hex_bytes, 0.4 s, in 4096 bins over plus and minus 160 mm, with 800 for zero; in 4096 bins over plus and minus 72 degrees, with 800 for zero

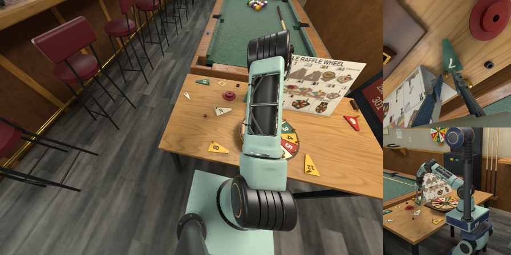R 431 609 650, 20 95 22, -75 0 66, 30. Base. Camera 660, 0 86 52, 100 0 0

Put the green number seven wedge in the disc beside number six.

82C7FA894800800800C87800800800
